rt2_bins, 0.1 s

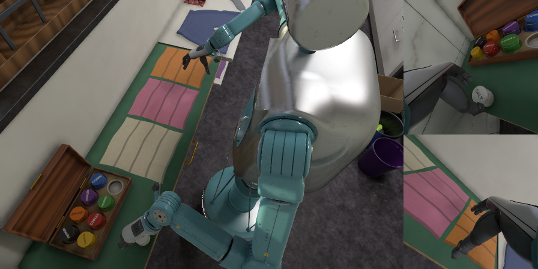R 400 -321 903, 0 0 -100, 100 0 0, 96, tips 15 -12 123, 21 106 124, 4 106 125. L 362 423 855, 1 0 -100, -71 -71 0, 62, tips 15 -8 124, 21 -85 126, 4 -85 125. Base. Camera 162 506 1696, 12 -52 -85, -96 -29 4

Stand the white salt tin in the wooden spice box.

0 128 128 128 128 128 128 0 128 128 128 128 128 128 128 128 128 128 128 121 128 128 128 89 128 128 128 128 128 128 128 128 128 128 128 128
